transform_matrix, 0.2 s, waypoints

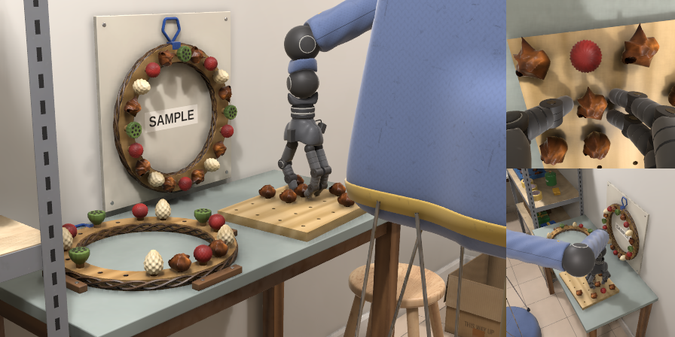R 657 -379 48, -3 0 -100, -99 10 3, 45, tips 0 -34 177, 15 33 178, -15 33 178. Base. Camera -429 1027 546, 65 -72 -25, -75 -67 0
matrix: -0.099 -0.995 -0.031 0.657 -0.995 0.099 0.003 -0.379 0.000 0.032 -1.000 0.048; gripper: 0.045; thumb: 0.000 -0.034 0.177; index: 0.015 0.033 0.178; middle: -0.015 0.033 0.178
base: 0.000 0.000 0.000

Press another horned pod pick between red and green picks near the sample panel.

matrix: -0.099 -0.995 -0.029 0.657 -0.995 0.099 0.004 -0.378 -0.001 0.029 -1.000 0.048; gripper: 0.044; middle: -0.015 0.032 0.178
